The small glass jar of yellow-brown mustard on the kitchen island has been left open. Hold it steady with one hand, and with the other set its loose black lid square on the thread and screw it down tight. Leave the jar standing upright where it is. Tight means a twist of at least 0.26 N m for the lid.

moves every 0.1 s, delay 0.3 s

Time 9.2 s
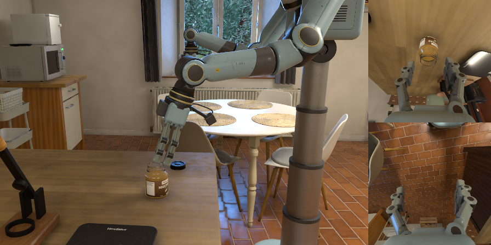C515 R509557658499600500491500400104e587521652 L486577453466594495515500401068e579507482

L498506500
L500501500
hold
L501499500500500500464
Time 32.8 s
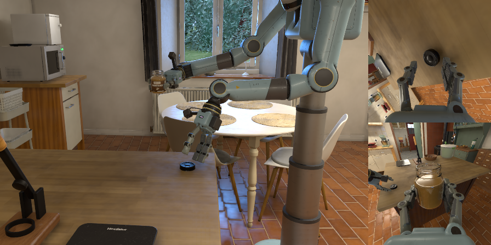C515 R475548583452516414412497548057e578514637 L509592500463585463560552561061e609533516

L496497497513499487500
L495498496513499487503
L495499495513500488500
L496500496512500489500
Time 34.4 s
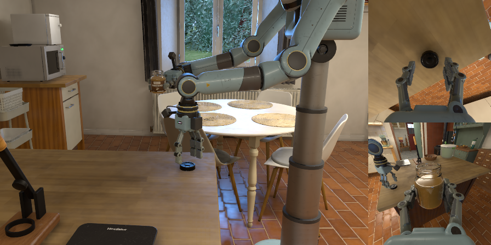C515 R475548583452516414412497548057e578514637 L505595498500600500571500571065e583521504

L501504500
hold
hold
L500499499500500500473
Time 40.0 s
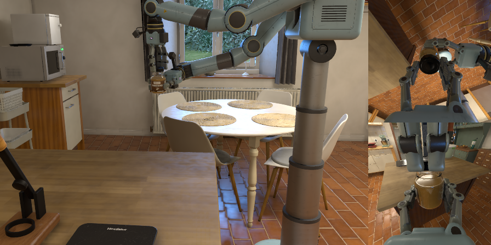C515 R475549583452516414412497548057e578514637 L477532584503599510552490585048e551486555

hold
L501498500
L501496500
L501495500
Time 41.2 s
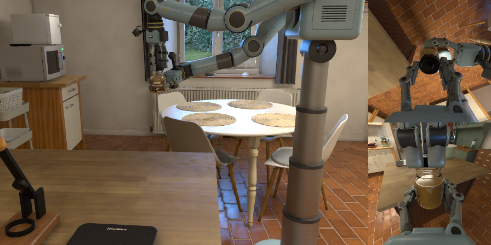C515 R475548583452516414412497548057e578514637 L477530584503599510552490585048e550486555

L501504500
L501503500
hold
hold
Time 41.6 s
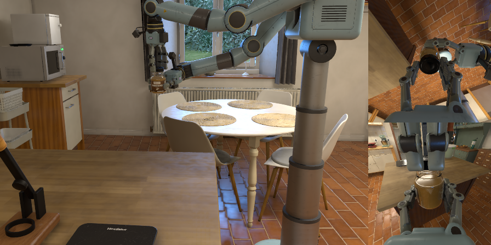C515 R475548583452516414412497548057e578514637 L477532584503599510552490585048e551486555

hold
L501502500
L501504501500502500500
L501503500500511501500
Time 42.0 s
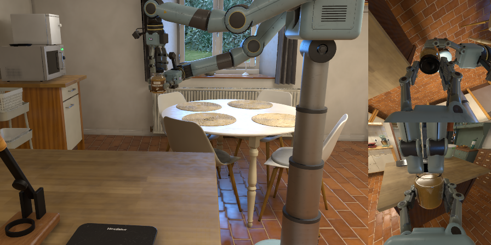C515 R475548583452516414412497548057e578514637 L477532584503599510552490585048e551486555

L501501500500523502500
L501500500501538504500
L501500500501549505500
L501501500501553505500
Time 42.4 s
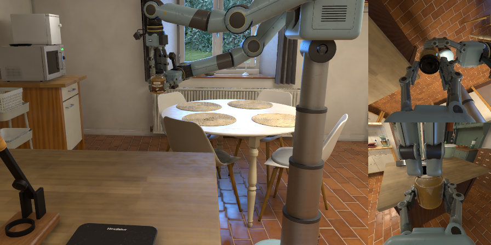C515 R475549583452516414412497548057e578514637 L477534584503599510566490574048e551486555

L501501501501554505500
L501501501501554505500
L501500500501554505500
L502501500501554505500
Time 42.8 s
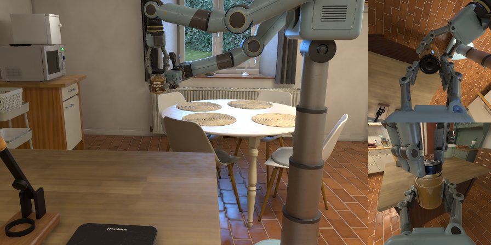C515 R475549583452516414412497548057e578514638 L476534584503599510600497507048e551486555

L502501500501554505500
L502501501501554505500
L502501501501554505500
L502501501501554505500
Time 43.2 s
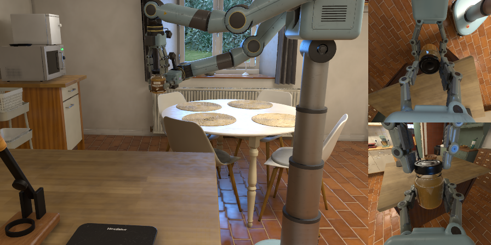C515 R475549583452516414412497548057e578514638 L476534584502599510573505432048e551487555

L502501500501554505500
L502501500501554505500
L502501500500554505500
L502501500500554505500
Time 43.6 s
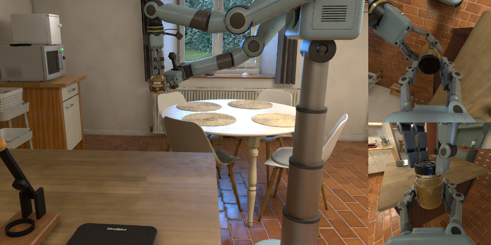C515 R475549583452515414412497548057e578514638 L476534584502599511500511401048e551487555

L502501500500554505500
L502501500501554505500
L502501500501554505500
L502501499501554505500
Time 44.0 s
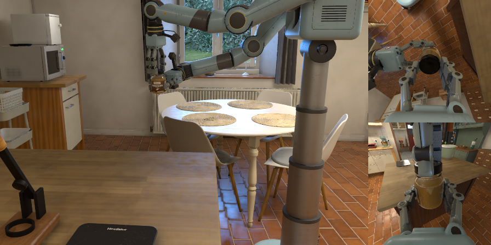C515 R475549583452515414412497548057e578514637 L476534584503599511427509432048e551487555

L502501499500553505500
L502501499500547505500
L502501500501541504500
L502501499500534503500
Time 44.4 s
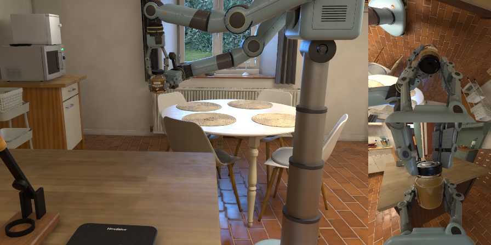C515 R475549583452516414412497548057e578514637 L477534584503599511400502507048e551486555

L502501499500527503500
L502501500500517501500
hold
hold
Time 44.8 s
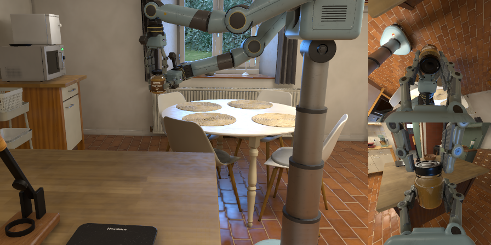C515 R475549583451516414413497549056e579514637 L476534584502599510416496554048e551487555

hold
L503500500500501499518
hold
hold
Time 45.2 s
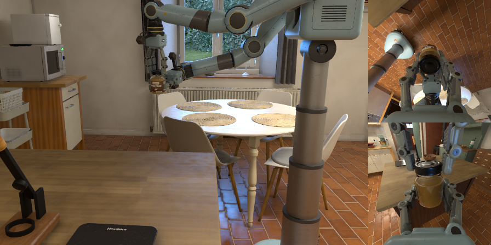C515 R475549583451516414413497549056e579514637 L476534584502599510419496558048e551487555

hold
hold
L501499500
L501499500500488499500
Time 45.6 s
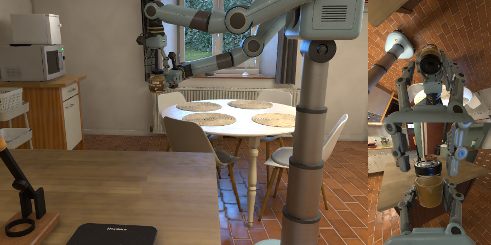C515 R475548583452516414412497548056e578514637 L477535584503599510419497559066e551487555

L501498500499468497500
L501498500499453496500
L500497500499449495500
L501498500500459496500
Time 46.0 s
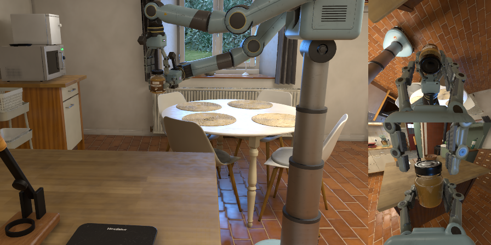C515 R475548583452516414412497548056e578514637 L477534584503599510408499539066e551487555

L500499501503477498500
L501501501506488501500
L500500500508489502500
L501500499510488502500
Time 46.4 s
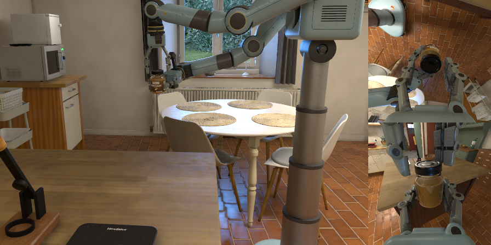C515 R475548583452516414412497548056e578514637 L477534584502599512402505482066e551488555

L501500499511487503500
L502501500511486503500
L502501500511487503500
L501500500510489502500
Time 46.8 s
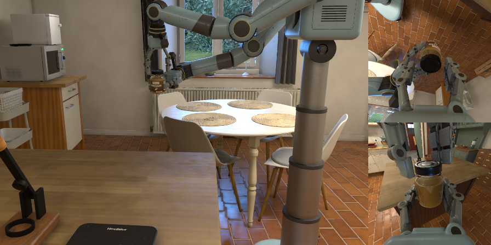C515 R475548583452516414412497548056e578514638 L477534584495596526406505465066e555496551

L501500500507492502500
L500500500504495501500
hold
hold
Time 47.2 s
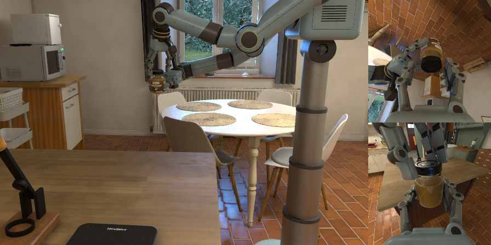C515 R475548583452516414412497548056e578514638 L477534584486592538413507451066e560504548

hold
L501500500500500500472
hold
hold
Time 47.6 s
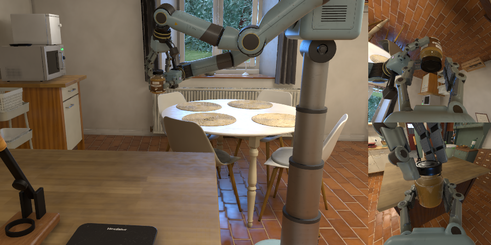C515 R475548583452516414412497548056e578514637 L477534584486591539414508449067e561504548

L501499500
hold
hold
hold
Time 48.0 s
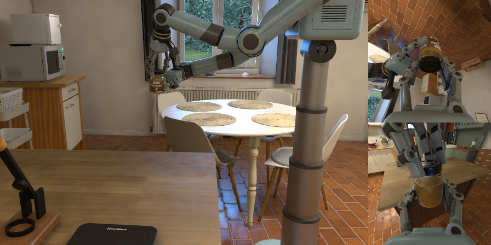C515 R475548583452515413412497548056e578514638 L477535584485591539414508449049e561504548

hold
R499499500500501499529
hold
hold
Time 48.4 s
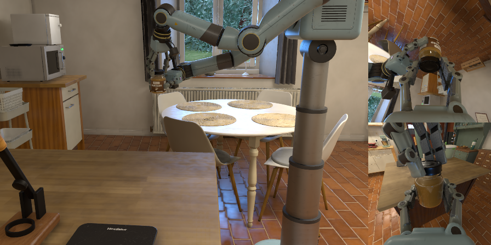C515 R475548583452515413412497548056e578514638 L477535584485591539414508449049e561504548

hold
hold
hold
R504499504 L499499496
